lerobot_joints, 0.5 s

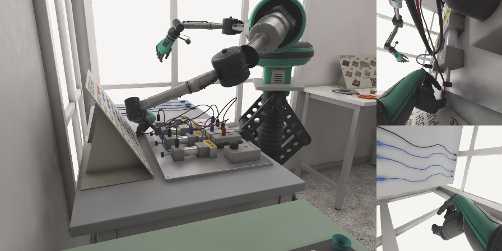R joints 102 55 -99 93 67 -67 -33, 591 -330 265, 31 -69 -65, 53 69 -48, 15, tips 15 26 124, 15 68 125, 6 44 74, -10 40 66, -21 39 59. L joints 46 54 -63 57 -40 69 33, 507 302 21, 48 -38 -79, 35 91 -22, 11, tips 16 -29 124, 15 -66 126, 6 -43 74, -10 -40 66, -21 -39 60. Torso joints 351. Base. Camera 141 1215 365, 18 -93 -31, -98 -19 0
{"right_j1.pos": 102.4, "right_j2.pos": 55.3, "right_j3.pos": -99.3, "right_j4.pos": 92.9, "right_j5.pos": 66.7, "right_j6.pos": -67.3, "right_j7.pos": -32.6, "right_grip.pos": 15, "right_thumb_x.pos": 15.1, "right_thumb_y.pos": 26.2, "right_thumb_z.pos": 124.5, "right_index_x.pos": 15.3, "right_index_y.pos": 67.6, "right_index_z.pos": 125.4, "right_middle_x.pos": 6.2, "right_middle_y.pos": 43.8, "right_middle_z.pos": 74.4, "right_ring_x.pos": -9.8, "right_ring_y.pos": 39.9, "right_ring_z.pos": 65.8, "right_little_x.pos": -21.2, "right_little_y.pos": 38.9, "right_little_z.pos": 59.2, "left_j1.pos": 46.3, "left_j2.pos": 54.0, "left_j3.pos": -63.0, "left_j4.pos": 57.3, "left_j5.pos": -39.8, "left_j6.pos": 69.1, "left_j7.pos": 33.1, "left_grip.pos": 11, "left_thumb_x.pos": 15.5, "left_thumb_y.pos": -29.0, "left_thumb_z.pos": 124.2, "left_index_x.pos": 14.7, "left_index_y.pos": -65.9, "left_index_z.pos": 125.8, "left_middle_x.pos": 6.3, "left_middle_y.pos": -43.3, "left_middle_z.pos": 74.2, "left_ring_x.pos": -9.6, "left_ring_y.pos": -40.4, "left_ring_z.pos": 66.3, "left_little_x.pos": -21.2, "left_little_y.pos": -39.2, "left_little_z.pos": 59.8, "t1.pos": 351.1, "forward.pos": 0.0, "left.pos": 0.0, "turn_left.pos": 0.0}

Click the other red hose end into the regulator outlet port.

{"right_j1.pos": 102.4, "right_j2.pos": 55.3, "right_j3.pos": -99.3, "right_j4.pos": 92.8, "right_j5.pos": 66.7, "right_j6.pos": -67.3, "right_j7.pos": -32.6, "right_grip.pos": 15, "right_thumb_x.pos": 14.7, "right_thumb_y.pos": 25.7, "right_thumb_z.pos": 124.1, "right_index_x.pos": 14.9, "right_index_y.pos": 67.4, "right_index_z.pos": 125.3, "right_middle_x.pos": 6.1, "right_middle_y.pos": 43.9, "right_middle_z.pos": 74.6, "right_ring_x.pos": -9.9, "right_ring_y.pos": 40.0, "right_ring_z.pos": 65.8, "right_little_x.pos": -20.9, "right_little_y.pos": 38.9, "right_little_z.pos": 59.2, "left_j1.pos": 46.1, "left_j2.pos": 51.9, "left_j3.pos": -62.3, "left_j4.pos": 52.4, "left_j5.pos": -37.2, "left_j6.pos": 72.8, "left_j7.pos": 33.1, "left_grip.pos": 0, "left_thumb_x.pos": 17.6, "left_thumb_y.pos": -57.3, "left_thumb_z.pos": 113.5, "left_index_x.pos": 20.2, "left_index_y.pos": -35.3, "left_index_z.pos": 113.5, "left_middle_x.pos": 6.3, "left_middle_y.pos": -43.3, "left_middle_z.pos": 70.0, "left_ring_x.pos": -9.6, "left_ring_y.pos": -40.4, "left_ring_z.pos": 62.2, "left_little_x.pos": -20.3, "left_little_y.pos": -39.2, "left_little_z.pos": 56.7, "t1.pos": 351.0, "forward.pos": 0.0, "left.pos": 0.0, "turn_left.pos": 0.0}
